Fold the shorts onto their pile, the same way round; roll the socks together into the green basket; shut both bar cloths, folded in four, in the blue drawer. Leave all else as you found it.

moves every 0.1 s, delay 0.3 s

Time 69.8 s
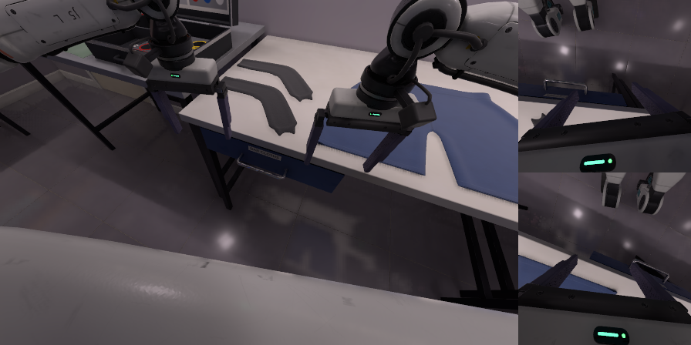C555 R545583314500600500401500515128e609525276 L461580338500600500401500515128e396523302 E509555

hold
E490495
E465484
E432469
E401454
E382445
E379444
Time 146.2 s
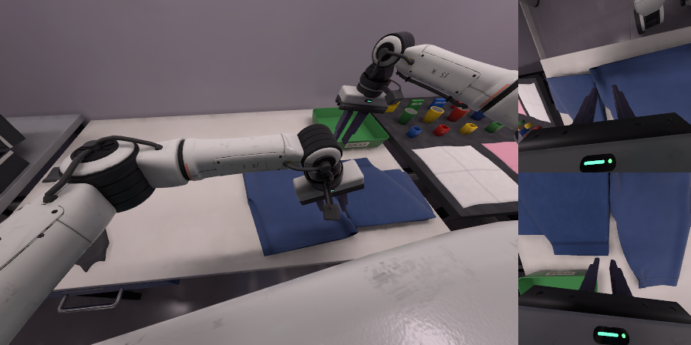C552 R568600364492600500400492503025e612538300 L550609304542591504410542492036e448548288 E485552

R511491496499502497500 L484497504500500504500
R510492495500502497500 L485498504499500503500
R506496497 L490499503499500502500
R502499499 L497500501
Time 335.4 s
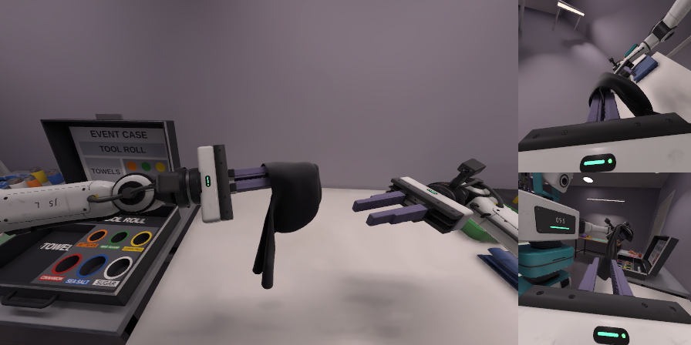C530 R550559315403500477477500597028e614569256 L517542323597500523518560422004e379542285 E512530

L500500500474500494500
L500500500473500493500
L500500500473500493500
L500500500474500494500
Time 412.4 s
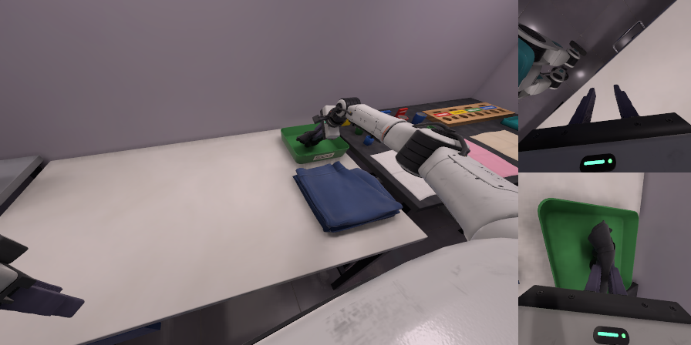C545 R565618432487581558495441581014e584554319 L415592264500600499405500532045e369521205 E478545

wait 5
R500500501
R501500503501500500500
R501500505502500500500
R501501506
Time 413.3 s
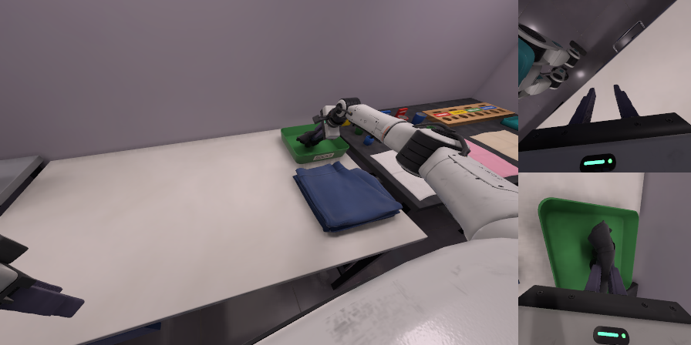C545 R565618432488581558495441581014e584554319 L415592264500600499405500532045e369521205 E478545

R502502506501500500500
R502501506502500500500
R502501505
R503502505502501500500
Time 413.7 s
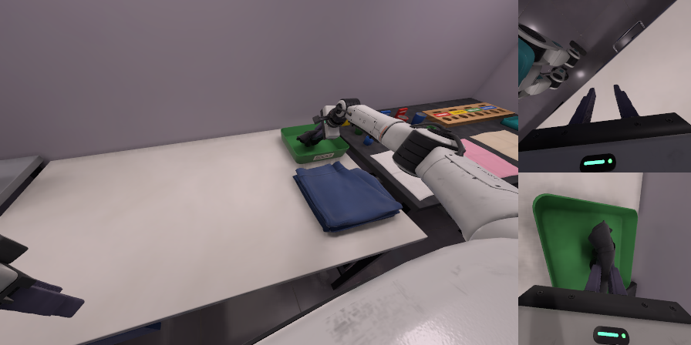C545 R566618434488580559495440580014e582554320 L415592264500600499405500532045e369521205 E478545

R502502505
R502504504502500500500
R502503504503500500500
R502504503
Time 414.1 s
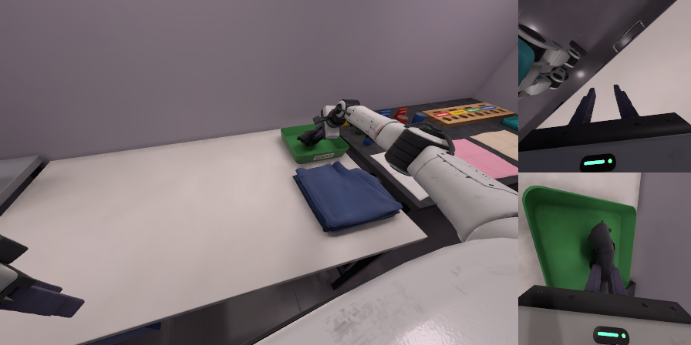C545 R567619436488578561495438578014e578555321 L415592264500600499405500532045e369521205 E478545

R501505501
R500506500
R501506498
R501505498
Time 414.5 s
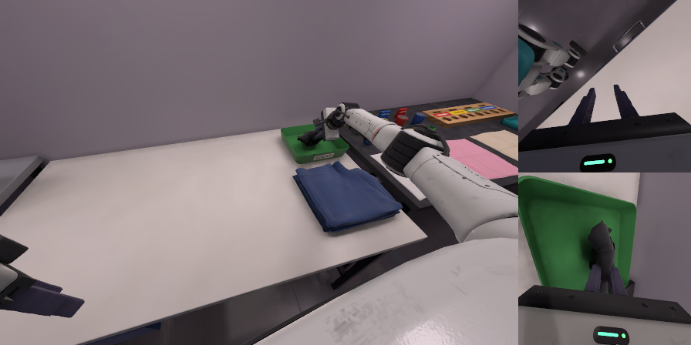C545 R567621438488577563495436577014e576556321 L415592264500600499405500532045e369521205 E478545

R502505498500500500500
R500505497499500500500
R500505497
R501505497499500500500
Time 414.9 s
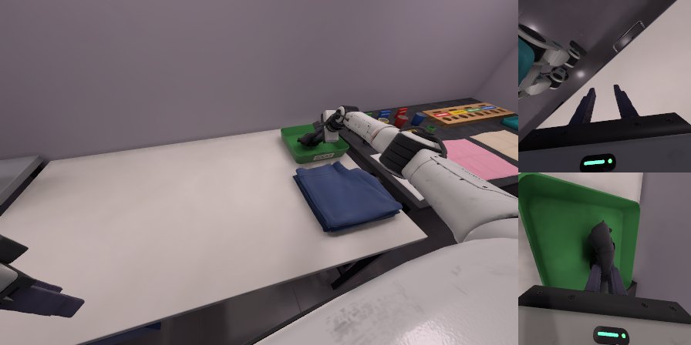C545 R568623437488577563495436577014e577557321 L415592264500600499405500532045e369521205 E478545

R502505497
R501504496499500500500
R501504496498500500500
R501504496
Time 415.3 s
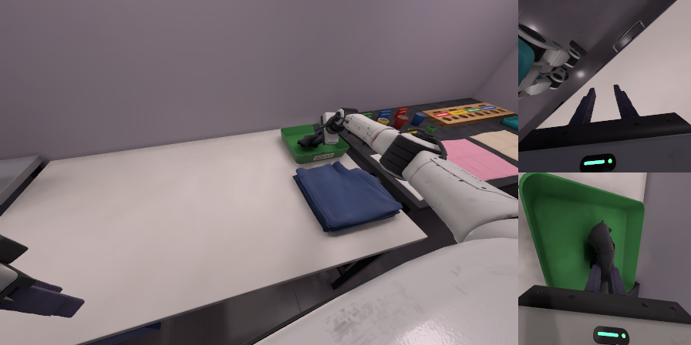C545 R568625436488578562495437578014e577557320 L415592264500600499405500532045e369521205 E478545

R500504496498500500500
R501504495497500500500
R500503495497500500500
R501504495497500500500
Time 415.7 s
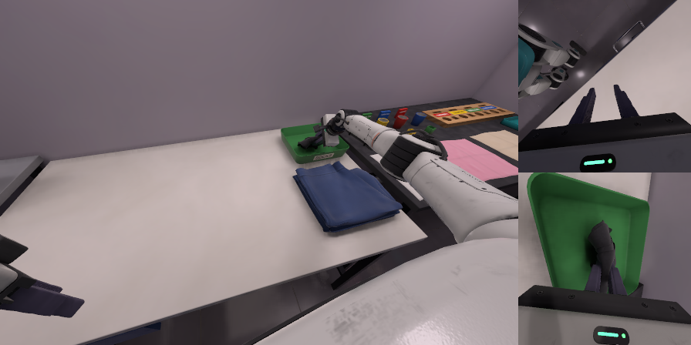C545 R569628434488579560495439579014e578558320 L415592264500600499405500532045e369521205 E478545

R501504495497500500500
R501503495498500500500
R501503495498500500500
R502503494497500500500
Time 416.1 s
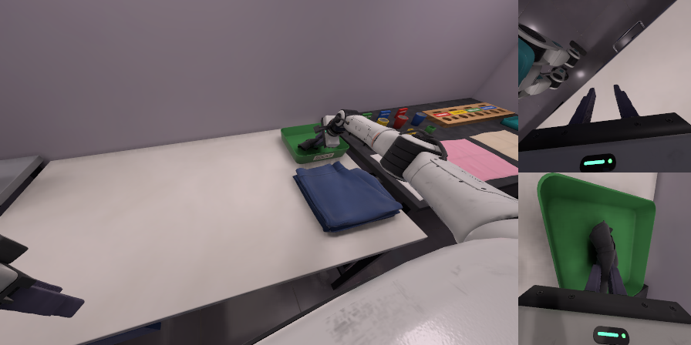C545 R569629432488582556495443582014e578558320 L415592264500600499405500532045e369521205 E478545

R500502496
hold
hold
hold
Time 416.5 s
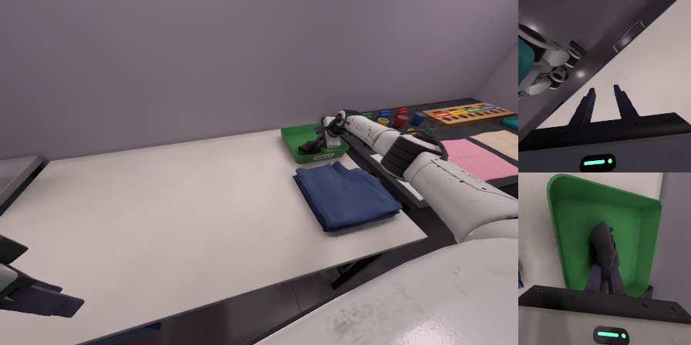C545 R569631429488584553495446584014e578558320 L415592264500600499405500532045e369521205 E478545

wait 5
R500500500500500500521
R500499500
hold
hold
hold
hold
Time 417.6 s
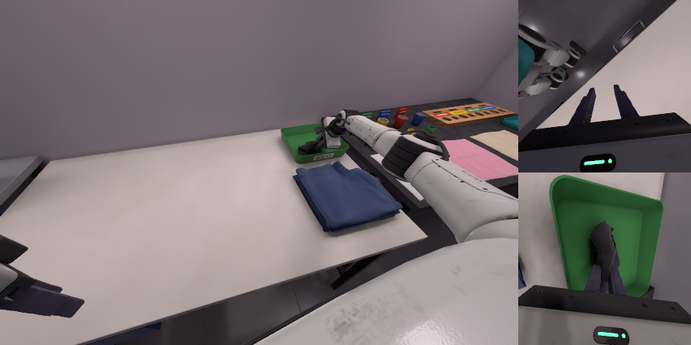C545 R569631429488584553495446584015e579558320 L415592264500600499405500532045e369521205 E478545

hold
hold
hold
R500499500
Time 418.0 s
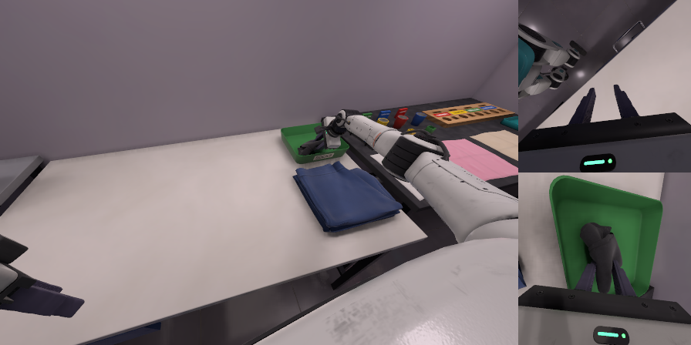C545 R569631429488584553495446584035e579558320 L415592264500600499405500532045e369521205 E478545

hold
R500499500
R500499500
hold
hold
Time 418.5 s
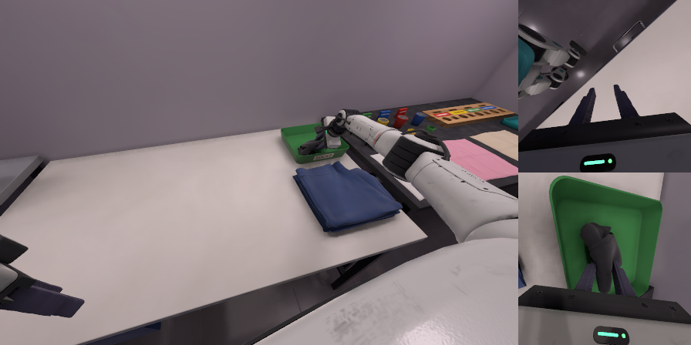C545 R569630429488584553495446584035e579558320 L415592264500600499405500532045e369521205 E478545

R500498500500500500540
R500497499
R500496498
R501496497
R501496498
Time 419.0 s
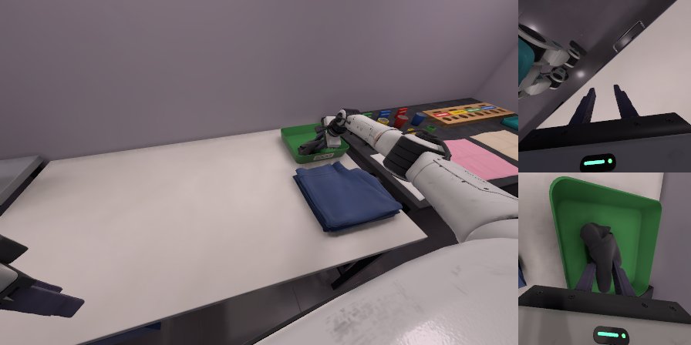C545 R569630429488584553495446584035e579558320 L415592264500600499405500532045e369521205 E478545

R500496498
hold
hold
hold
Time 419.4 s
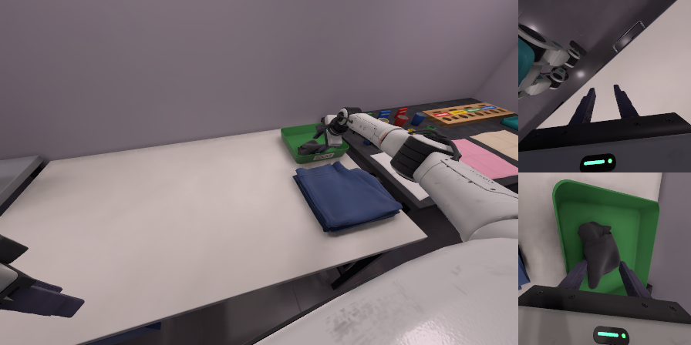C545 R569628428488584553495446584075e583557319 L415592264500600499405500532045e369521205 E478545

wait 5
R500498499
R501496498
R502496497
R501496497
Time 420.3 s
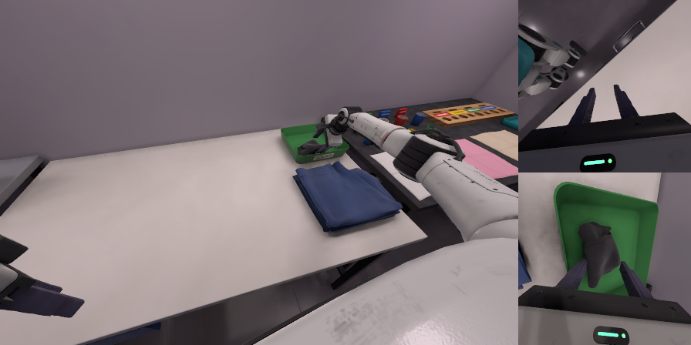C545 R569627428488584553495446584075e584557318 L415592264500600499405500532045e369521205 E478545

R501495497
R500495497
R501495497
R501495497
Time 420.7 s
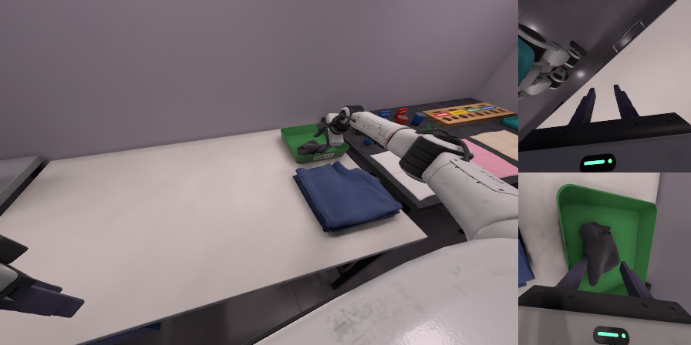C545 R570625426488584553495446584075e587556317 L415592264500600499405500532045e369521205 E478545

R500495497
R500495498
R501495498
R500495497
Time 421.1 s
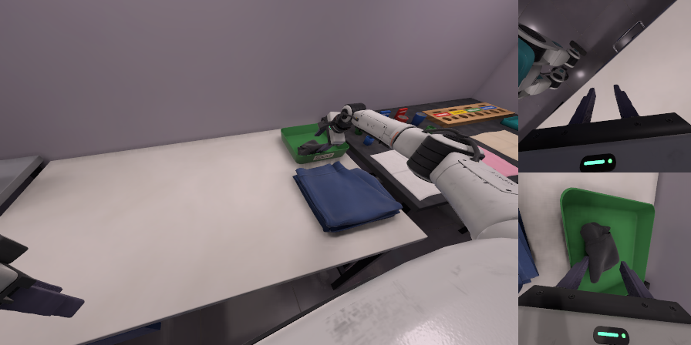C545 R570623425488584553495446584075e590555316 L415592264500600499405500532045e369521205 E478545

R501495497
R501495497
R500495498
R500495498
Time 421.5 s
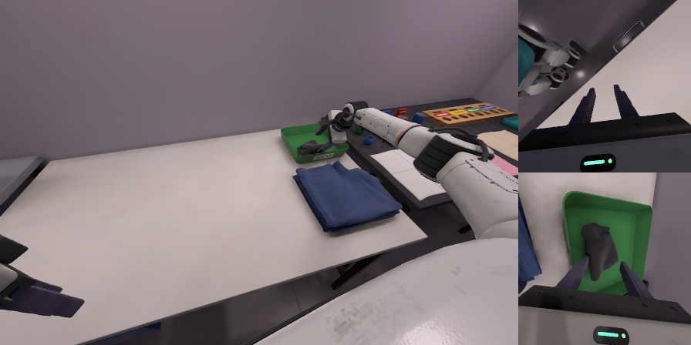C545 R570621424488584553495446584075e593554315 L415592264500600499405500532045e369521205 E478545

R501495498
R501495497
R500495497
R500495498
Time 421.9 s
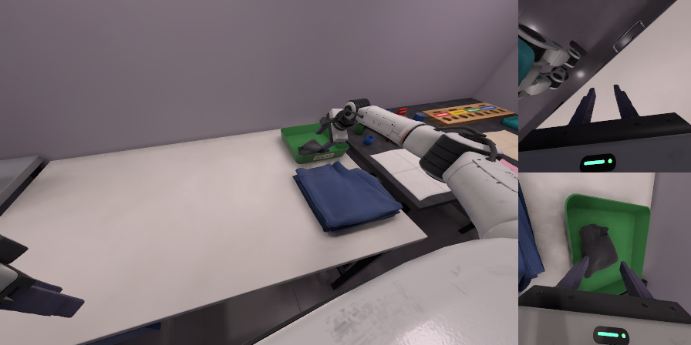C545 R570619423488584553495446584075e594553314 L415592264500600499405500532045e369521205 E478545

R501495498
R501495498
R500495498
R500495498
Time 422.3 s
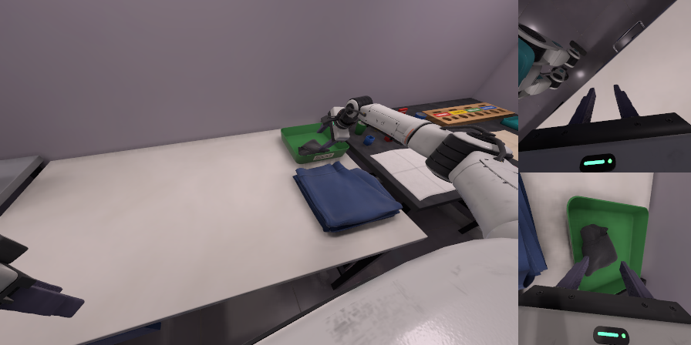C545 R571616422488584553495446584075e596552313 L415592264500600499405500532045e369521205 E478545

R501495498
R500494498
R500494498
R501495498
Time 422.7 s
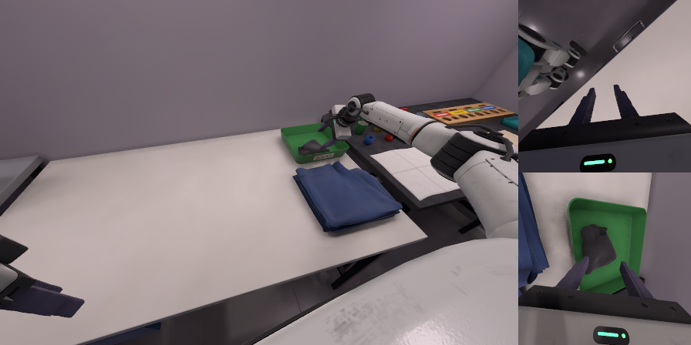C545 R571614421488584553495446584075e597552313 L415592264500600499405500532045e369521205 E478545

R500495499
R500494499
R500494498
R501495498
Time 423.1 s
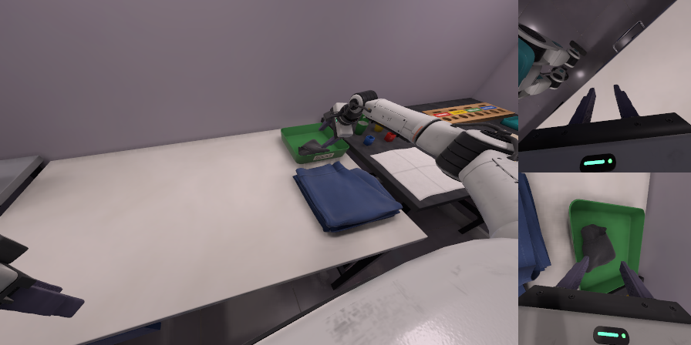C545 R571612420488584553495446584075e599551312 L415592264500600499405500532045e369521205 E478545

R501495498
R500495498
R500494499
R500494499
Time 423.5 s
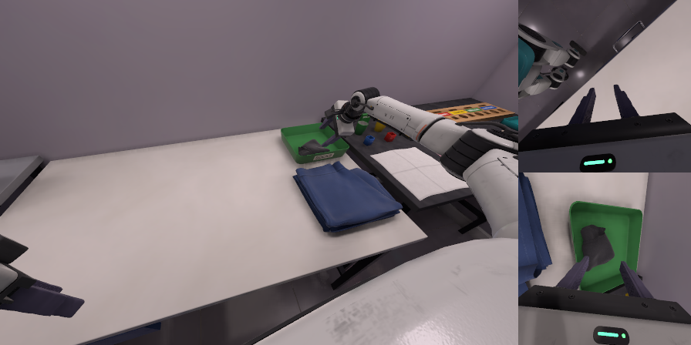C545 R571610420488584553495446584075e600550312 L415592264500600499405500532045e369521205 E478545

R500495498
R500495498
R501495499
R501494499
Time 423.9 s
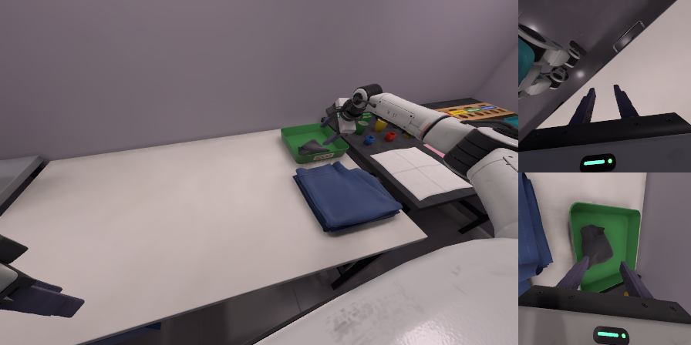C545 R571607419488584553495446584075e601549311 L415592264500600499405500532045e369521205 E478545

R500494499
R500494499
R500495499
R500495499
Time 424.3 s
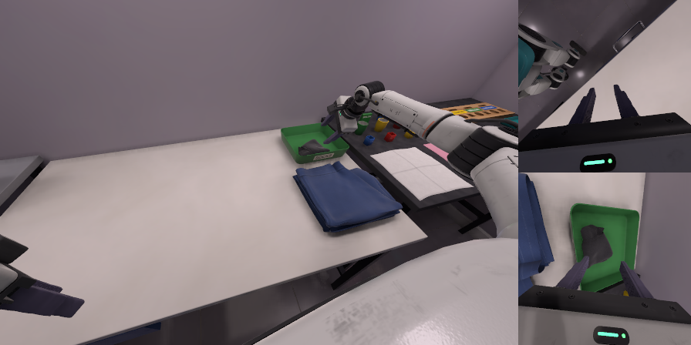C545 R572604418488584553495446584075e602548311 L415592264500600499405500532045e369521205 E478545

R500495499
R500496499
hold
R500499500
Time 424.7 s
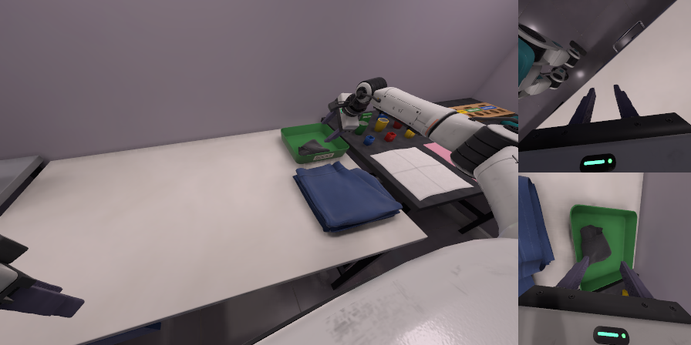C545 R572602418488584553495446584075e602547310 L415592264500600499405500532045e369521205 E478545

hold
R500500500
E507501
E527505
E558509
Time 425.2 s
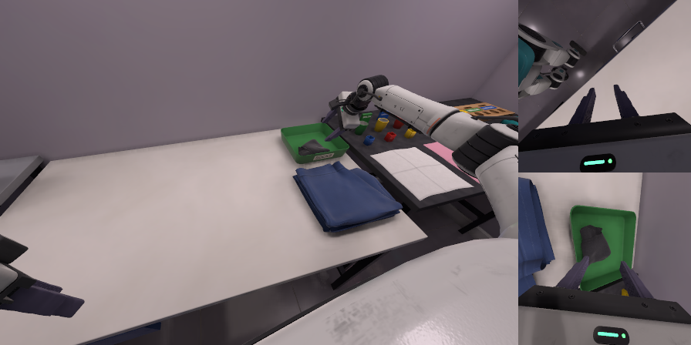C545 R572601417488584553495446584075e603547310 L415592264500600499405500532045e369521205 E478545

E591514
E619518
E638521
E645522
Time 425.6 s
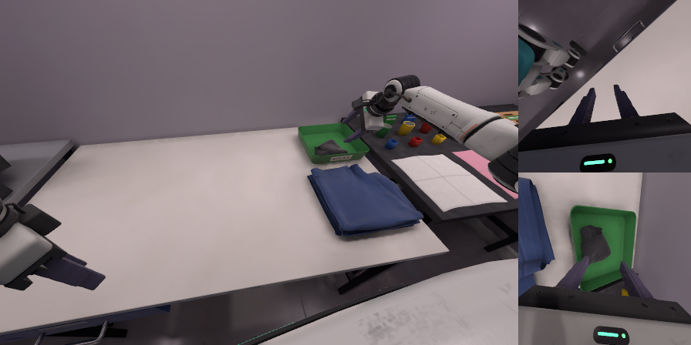C547 R608601399499584554512446584075e617546288 L424591281500600500414500550045e366521233 E490547

E640521
E624518
E597514
E562509
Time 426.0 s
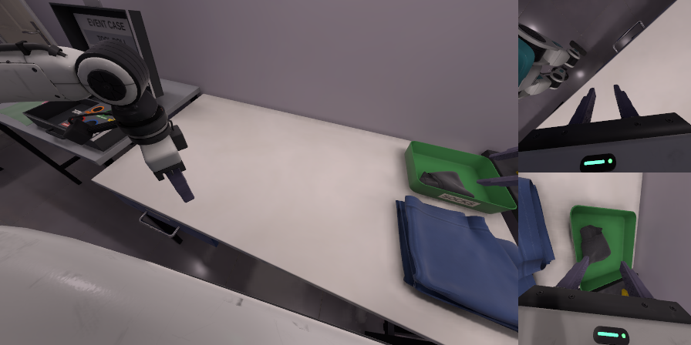C551 R679599321527584547553446566075e629545221 L459590313499600500451500587045e386519301 E520551

hold
hold
hold
hold
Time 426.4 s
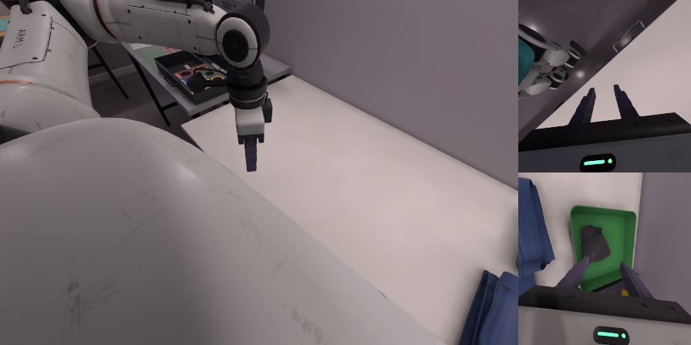C555 R699598244543584533575446539075e615544171 L495589323499600500490500599045e422518341 E544555

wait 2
R490496502498497501485 L492500505500504500486
R479492505497495502500 L483501509500508500500
R474490506496494502500 L479502511500510500500
R475491505496494503500 L480503512500510500500
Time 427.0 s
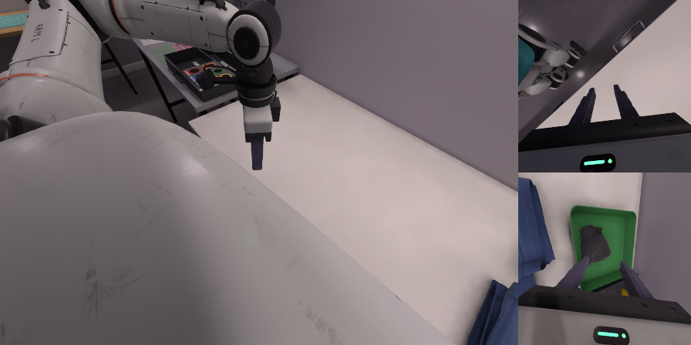C555 R700598239544584532576446538075e613543169 L497588323499600500492500600045e425518343 E545555

R474492505496494503500 L481504512500510500500
R473492505496493503500 L480505512500510500500
R471492506496493503500 L479506511500511500500
R470492507496493504500 L479507512501512500500
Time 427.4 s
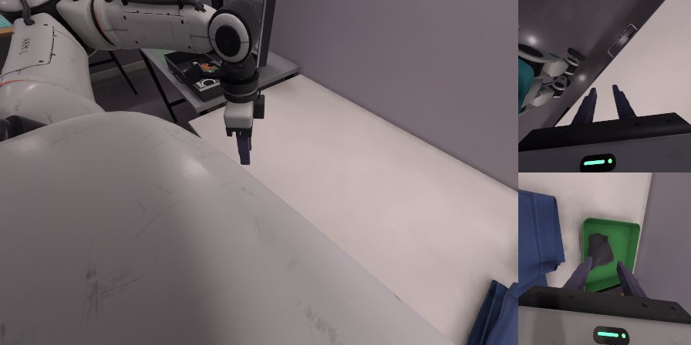C555 R690594241539587530574451547060e613542166 L489589328500600500506500600031e415524339 E545555

R469493506495492504500 L479508513501512501500
R468494506495492504500 L479510512500512501500
R466496506495492503500 L479512512500513500500
R465498506495491503500 L479513513501513500500
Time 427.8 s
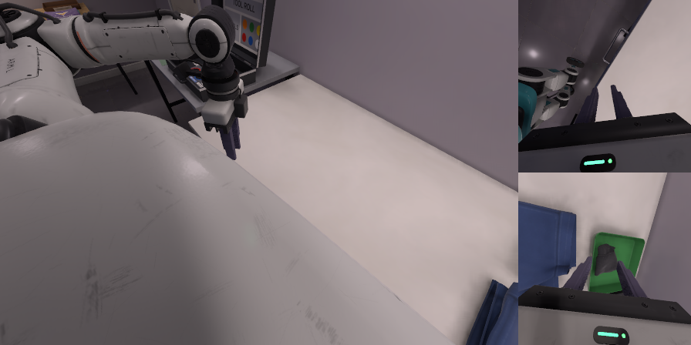C555 R677591244532590529570457557060e612540164 L480592333500600500523500597031e405530333 E545555

R464499506495490504500 L480514512501514500500
R464500506494489504500 L481515511500514500500
R464501506494489504500 L481516512500514500500
R463501506494489504500 L482517512500514500500e490510486
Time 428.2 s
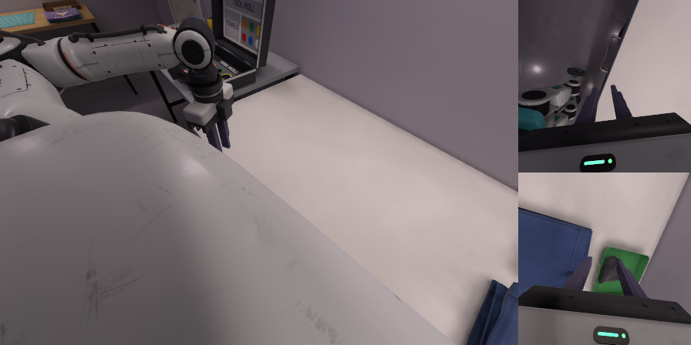C555 R662589246525594525564465569060e612539164 L471597338500600500541500591031e397536325 E545555

R463501506494488503500 L483518511501513500500e492510487
R464501505494488503500 L483520511501511500500
R465502504494489503500 L483525510500510500500
R466502505494490503500 L484529510500510500500
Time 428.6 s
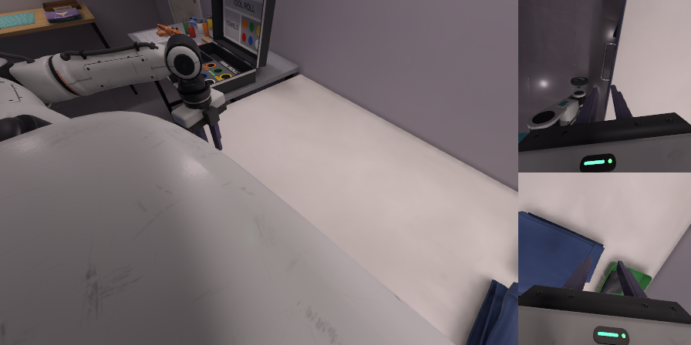C555 R644589249515597519551476582060e613539166 L461605344501600499562500578031e390541317 E545555

R467503505494490503500e503497512 L487531508501509500500
R469503504494490503500 L491532506501508500500
R470503503495491503500 L494530504501506500500
R471505504496491503500 L498528502500504500500
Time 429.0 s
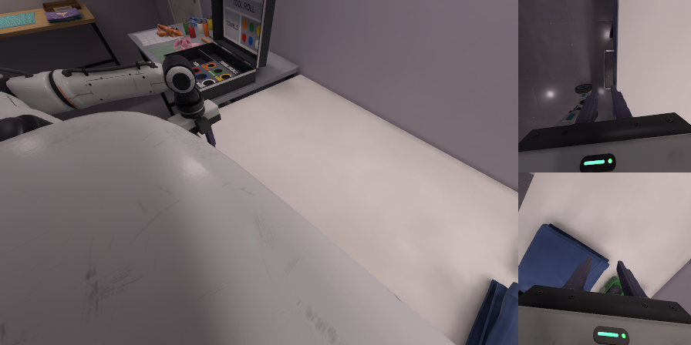C555 R629590251509599513537485592060e614538171 L454617348500600499574500568031e388542313 E545555

R472505503495491503500 L500527500500502500500
R473505503495492503500 L500526500e507490512
R474505503496492503500 L500526500e509490513
R476506502496493502500 L500524500e510493514
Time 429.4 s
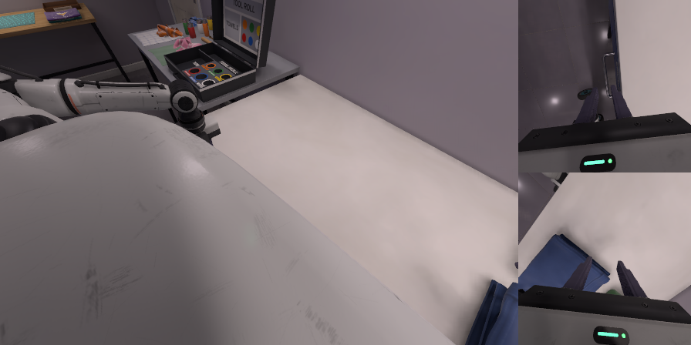C555 R615592253504600506524493597060e615539176 L452631350500600499579500561031e390540317 E545555

R486504501498496501500 L500514500
hold
hold
hold
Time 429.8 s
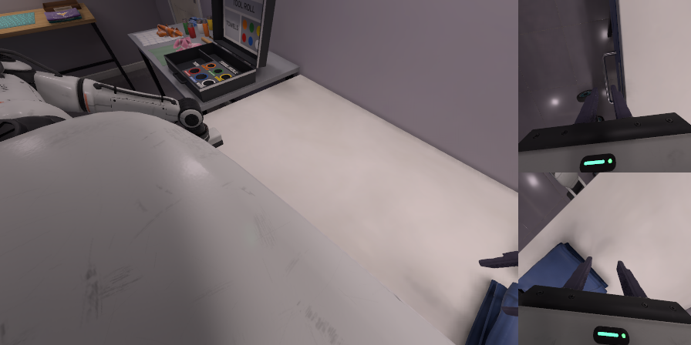C555 R606594254501600500514500599060e615540181 L452640350500600500579500561031e393537321 E545555

R500500500
L500501501
L500504501
L500506500
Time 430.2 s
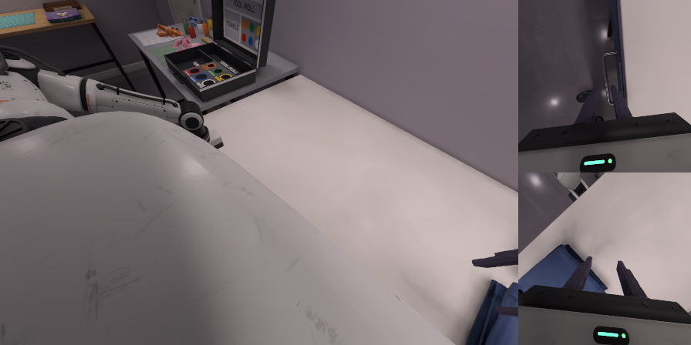C555 R605594254500600500513500599060e615540181 L452641350500600500579500561031e393536322 E545555

L500506500
L500505501
L500505501
L500505501
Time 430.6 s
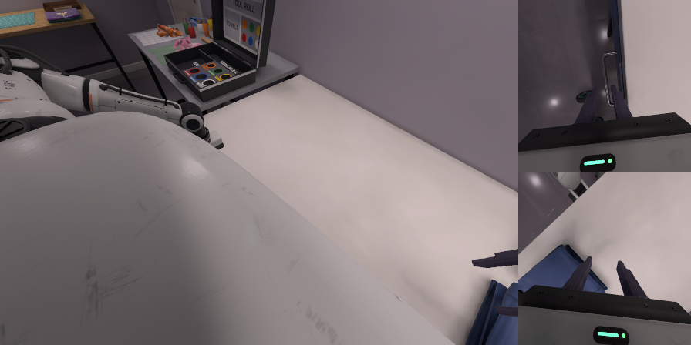C555 R604594254500600500513500599060e615540181 L452643350500600500579500561031e394536322 E545555

L501506501
L501506501
L500506500
L500505500
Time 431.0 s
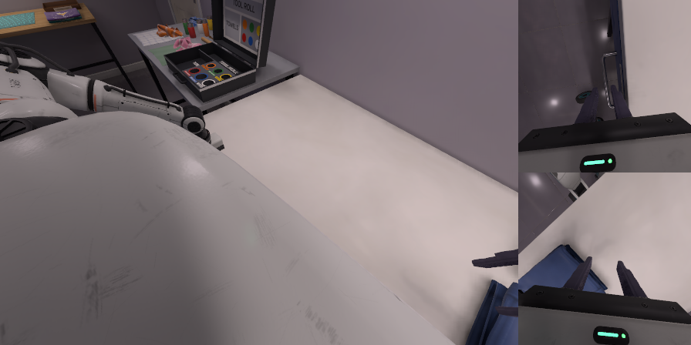C555 R604594254500600500513500599060e615540181 L452646350500600500579500561031e395536324 E545555

L500505501
L500506501
L500506500
L500505500
